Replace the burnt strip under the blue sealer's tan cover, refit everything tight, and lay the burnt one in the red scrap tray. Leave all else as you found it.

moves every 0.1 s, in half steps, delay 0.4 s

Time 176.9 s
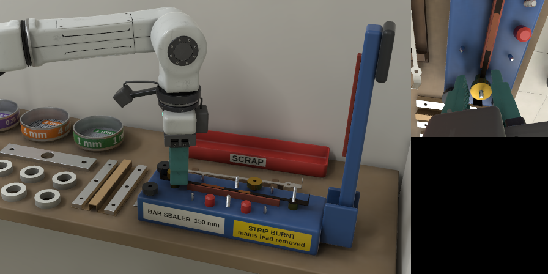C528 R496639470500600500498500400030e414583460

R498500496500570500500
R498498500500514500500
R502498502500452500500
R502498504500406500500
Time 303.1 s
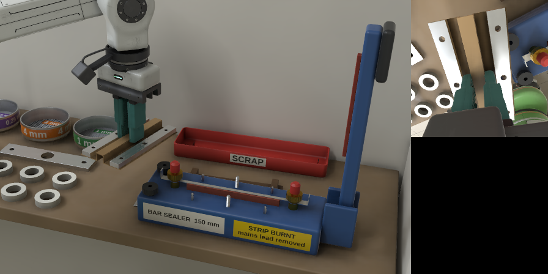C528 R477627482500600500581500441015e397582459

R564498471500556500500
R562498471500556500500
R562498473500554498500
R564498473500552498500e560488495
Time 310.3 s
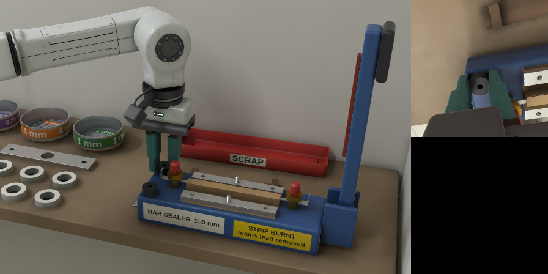C528 R489642481500600500596500472024e410589459

R500478500
R502456498500496500500
R516442495500472500500
R533440489500444502500e535466505
R559454481500418502500e556472501
R576474473500402500500e572488496
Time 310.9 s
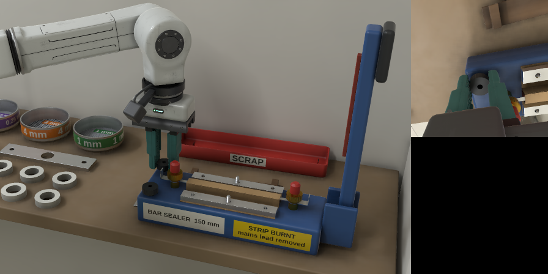C528 R489639481500600500596500472024e410588459

R584492471500394500500e582498491
R584500471500392500500e581500487
R580510473502398500500
R572520476502412498500
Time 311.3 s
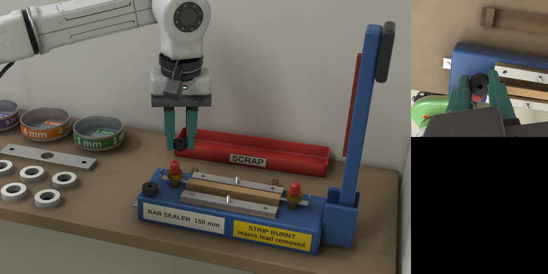C528 R498629478500600500598501518024e417582460

R549532484502436498500
R523534492500462500500
R506524498500482500500
hold
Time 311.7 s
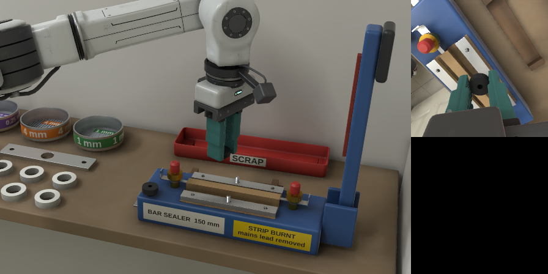C528 R516630472499600500559501580024e434582457

hold
R500498500
hold
hold
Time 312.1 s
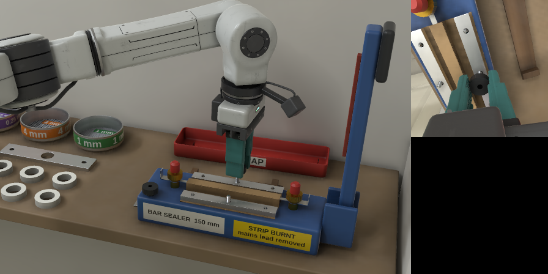C528 R520636470499600500537500593024e440586454

hold
R500500500
R500504500
R500506500
R498508500
R498510500
R500510500
R500510498
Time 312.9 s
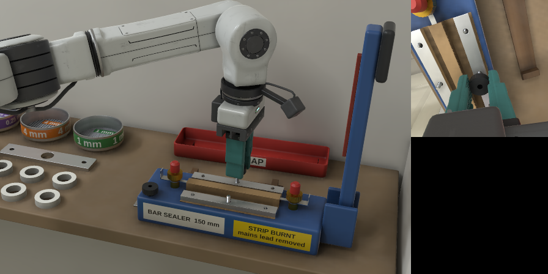C528 R521636471500600500538500593024e440587455

R500510498
hold
hold
R500500500500546500505e496492502
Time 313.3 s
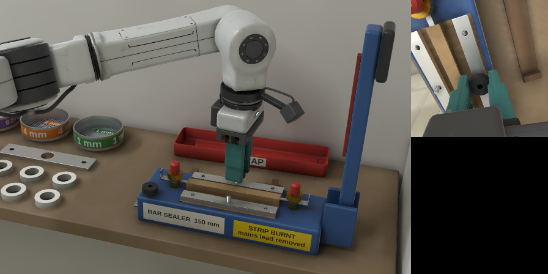C528 R520638471500600500538500593024e440588454

R500500500500592500500
R500500500500612500500
R500500500500614500500e498490502
R500500500500614500500
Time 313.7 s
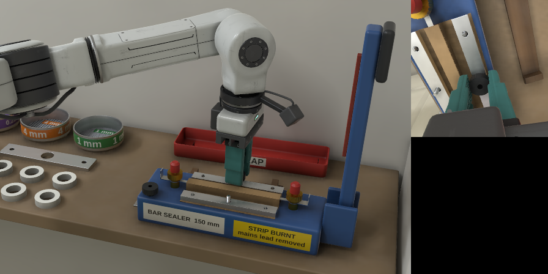C528 R520639471500600500541500591024e440588454

R500502500500614500500e498490502
R500502500500614500500
R500502500500614500500
R498502500500614500500e496492502
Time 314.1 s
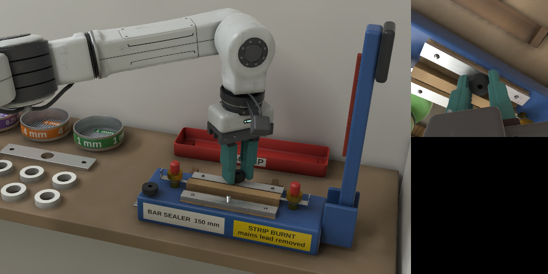C528 R520639471500600500594500533024e440586455

R498502500500614500500
R498502500500614500500
R498502500500614500500e500490502
R498502500500614500500
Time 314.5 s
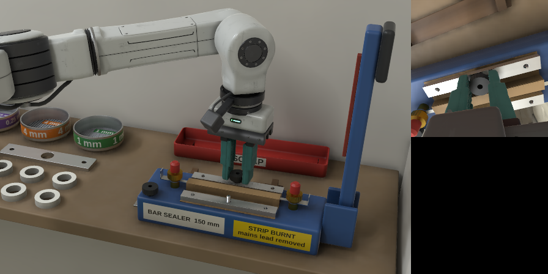C528 R521639471500600500588500452024e439585455

R498502500500612500500
R498502500500612500500e502492502
R498502500502614500500
R498502500502614500500
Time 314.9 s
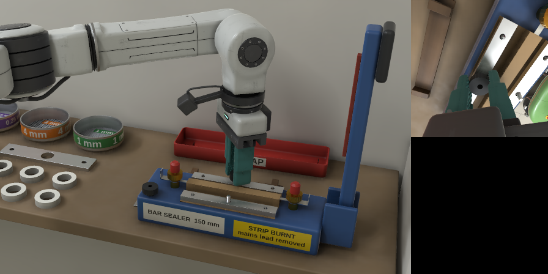C528 R521639471500600500524500403024e439583455

R498502500500614500500
R498502500500614500500e502492502
R498502500502606500510
R498502502502566500507
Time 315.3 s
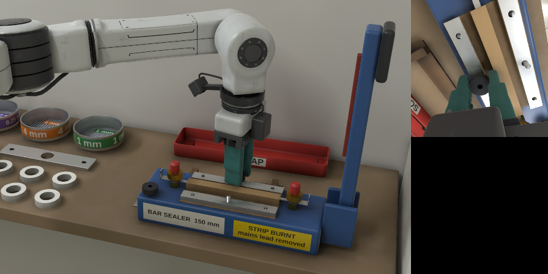C528 R521639470500600500444500417024e439581456

R498502502500514500500
R498502502500454500500
R500500500500410500500
R502498498500390500500e504498500
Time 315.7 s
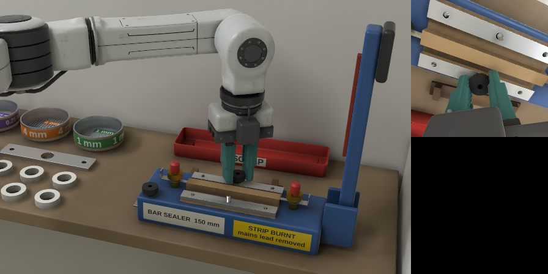C528 R521639470500600500402500479024e439580456

R500498500500388500500
R498498500500388500500
R500500498500386500500
R500498500500386500500e502502500
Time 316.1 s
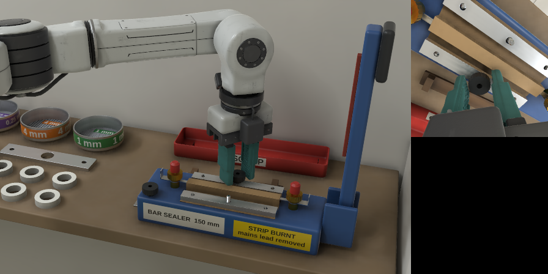C528 R520640471500600500418500443031e439581456

R500498500500386500500
R500498500500386500500
R500500500500388500500e500508498
R500500500500388500500
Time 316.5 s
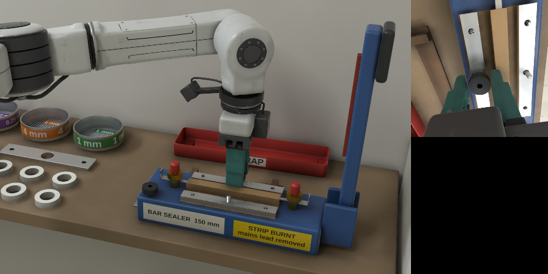C528 R520639470500600500486500401031e439582456

R500500500500386500500e500506498
R500500498498386500500
R500496498500388500500e504502500
R500498500500388500500
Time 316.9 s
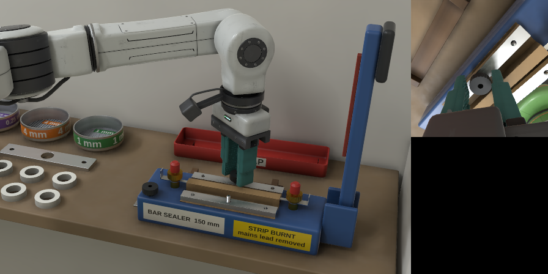C528 R520639471500600500564500423031e439583455

R500498500500388500500
R500500500500386500500e500508498
R502500498500386500500
R500498500500386500500
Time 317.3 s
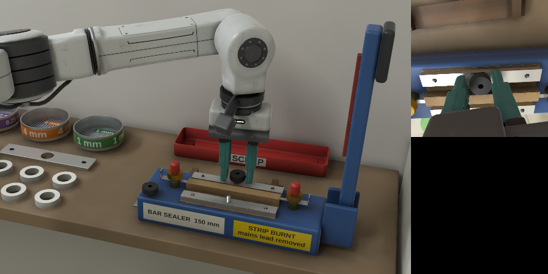C528 R520639471500600500600500495031e439585455

R500500500500394500500e500508498
R500500500500434500500
R500498500500476500500
hold
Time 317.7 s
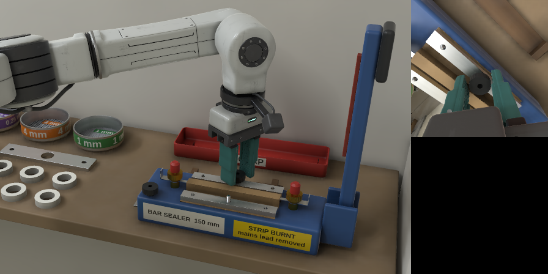C528 R520639470500600500571500571031e440586455

hold
hold
R500500500500502500489
R500500500500512500500
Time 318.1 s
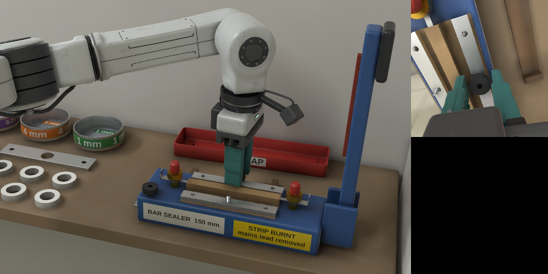C528 R520639471500600500538501593031e440588454

R500500500500550500500
R500500498500588500500
R500500498500608500500e496490502
R500498500500612500500
R500498500500614500500
R500498500500614500500e496488502
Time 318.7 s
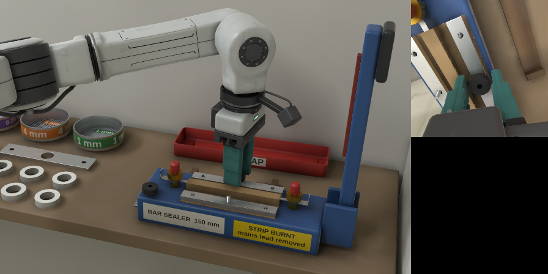C528 R520639471500600500552500586031e440587454

R500498500500612500500
R500498500500612500500
R498498500500614500500e498492502
R498498500500614500500
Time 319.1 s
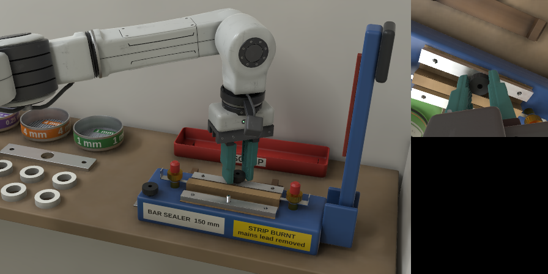C528 R520639471500600500598500522024e440586455

R498498500500614500500e496490502
R500498500500612500500
R498500500500612500500
R498500500500614500500e498490502
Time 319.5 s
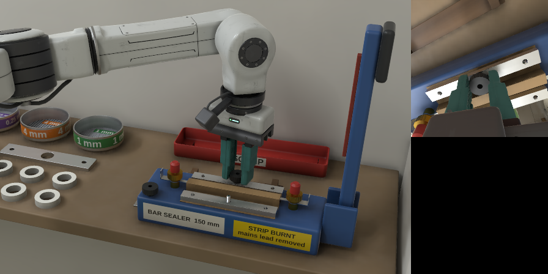C528 R521639471500600500582500443024e440584455

R498500500500614500500
R498500500500612500500
R498500500500612500500e500490502
R498500500500614500500
